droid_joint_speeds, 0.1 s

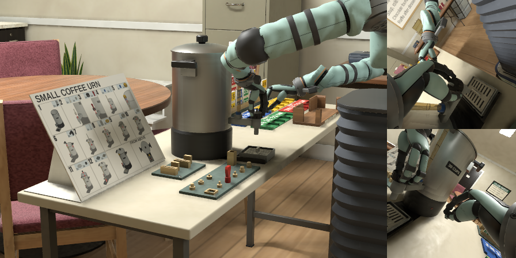R joints 23 45 -53 115 -4 -45 92, 451 -94 132, 38 38 -84, 86 18 47, 0, tips 11 37 105, 21 40 102, 2 41 103. L joints 64 42 -73 91 117 -61 -36, 429 43 146, 0 0 -100, 20 98 0, 33, tips 11 -17 104, 20 -63 106, 4 -63 105. Torso joints 309. Base. Camera -286 1744 548, 47 -85 -24, -88 -48 0

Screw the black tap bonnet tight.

[0.00, 0.00, 0.00, -0.01, 0.00, 0.00, 0.00, 1.00, 0.000, 0.000, 0.000, 0.000, 0.000, 0.000, 0.000, 0.000, 0.000, 0.12, 0.36, -0.44, 0.78, -1.91, 1.16, 2.69, 0.55, 0.000, 0.000, 0.000, 0.000, 0.000, 0.000, 0.000, -0.018, 0.002, 0.000, 0.000, 0.000, 0.00]
